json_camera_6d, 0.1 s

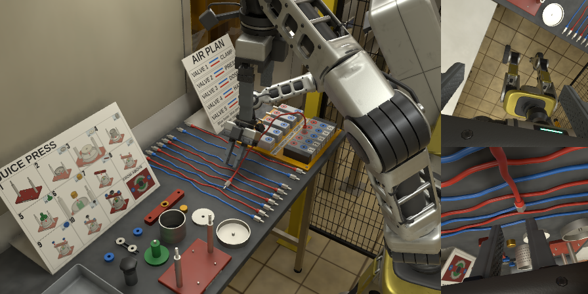R 35 49 1403, -33 94 9, 83 33 -46, 27. L 63 -90 767, 0 80 60, 35 -56 75, 110. Base. Camera 952, 0 -80 -60
{"right": {"position": [0.035, 0.049, 1.403], "rotation": [0.458, 0.075, 0.886, 0.827, 0.330, -0.455], "gripper": 0.027}, "left": {"position": [0.063, -0.090, 0.767], "rotation": [-0.935, -0.215, 0.282, 0.355, -0.561, 0.748], "gripper": 0.110}, "base": [0.000, 0.000, 0.000]}

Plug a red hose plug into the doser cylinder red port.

{"right": {"position": [0.035, 0.050, 1.406], "rotation": [0.451, 0.076, 0.889, 0.826, 0.342, -0.448], "gripper": 0.027}, "left": {"position": [0.063, -0.090, 0.767], "rotation": [-0.935, -0.215, 0.283, 0.355, -0.561, 0.748], "gripper": 0.110}, "base": [0.000, 0.000, 0.000]}
